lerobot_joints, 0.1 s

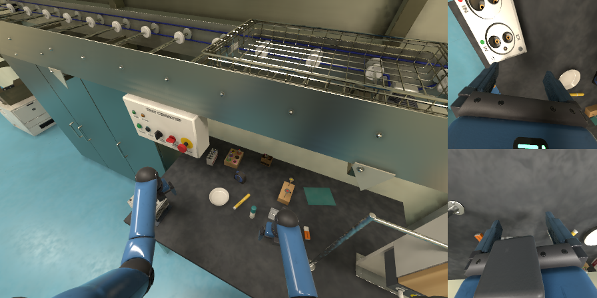R joints 0 -7 98 2 -89 -167, 395 -212 98, 4 4 -100, 24 97 5, 94. L joints 8 15 83 2 -90 -152, 556 273 170, 15 -2 -99, 58 -81 11, 94. Torso joints 753. Base. Camera 104 -5 980, 69 0 -73, 0 -100 0
{"right_j1.pos": 0.4, "right_j2.pos": -7.3, "right_j3.pos": 98.1, "right_j4.pos": 2.0, "right_j5.pos": -88.5, "right_j6.pos": -166.5, "right_grip.pos": 100, "left_j1.pos": 8.2, "left_j2.pos": 15.2, "left_j3.pos": 83.4, "left_j4.pos": 2.5, "left_j5.pos": -90.2, "left_j6.pos": -152.2, "left_grip.pos": 100, "t1.pos": 753.3, "forward.pos": 0.0, "left.pos": 0.0, "turn_left.pos": 0.0}

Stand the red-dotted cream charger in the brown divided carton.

{"right_j1.pos": 0.1, "right_j2.pos": -7.1, "right_j3.pos": 98.0, "right_j4.pos": 1.9, "right_j5.pos": -88.6, "right_j6.pos": -166.2, "right_grip.pos": 100, "left_j1.pos": 8.4, "left_j2.pos": 15.3, "left_j3.pos": 83.0, "left_j4.pos": 2.6, "left_j5.pos": -90.0, "left_j6.pos": -152.4, "left_grip.pos": 100, "t1.pos": 753.3, "forward.pos": 21.8, "left.pos": 12.8, "turn_left.pos": 4.6}
